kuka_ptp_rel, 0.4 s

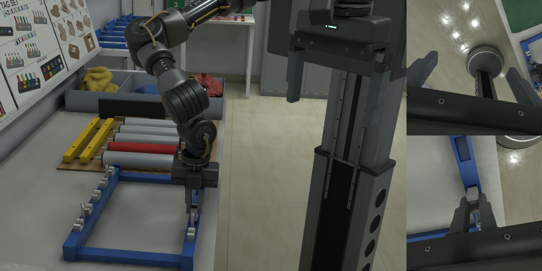R joints 68 15 -105 92 -69 -22 123, 438 -113 83, 0 0 -100, -67 74 0, 15. L joints 130 27 -129 90 -72 34 147, 564 288 491, 0 0 -100, 0 -100 0, 110. Torso joints 914. Base. Camera 1097 598 691, -64 -66 -39, -73 68 3

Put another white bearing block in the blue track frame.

R: PTP_REL {A1 -1.09, A2 -0.38, A3 -0.38, A4 -1.89, A5 1.26, A6 -0.41, A7 -1.62}
R: GRIP(0.2)
L: PTP_REL {A1 0.01, A2 0.07, A3 -0.01, A4 0.04, A5 0.01, A6 -0.02, A7 -0.03}
